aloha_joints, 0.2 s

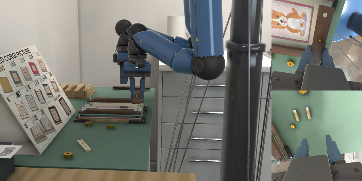R joints 3 -14 123 1 -109 -3, 339 -228 89, 0 1 -100, 0 -100 -1, 42. L joints -44 -15 124 0 -109 -46, 263 39 88, 0 1 -100, -100 0 0, 25. Torso joints 739. Base. Camera 176 1348 418, 7 -97 -23, -100 -7 0
[-0.774, -0.259, 2.159, -0.008, -1.905, -0.799, 0.26, 0.055, -0.246, 2.154, 0.010, -1.909, -0.051, 0.44, 0.739, 0.000, 0.000, 0.000]

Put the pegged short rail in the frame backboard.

[-0.859, -0.206, 2.097, 0.002, -1.894, -0.710, 0.17, 0.251, -0.238, 2.134, -0.003, -1.898, -0.250, 0.44, 0.739, 0.000, 0.000, 0.000]
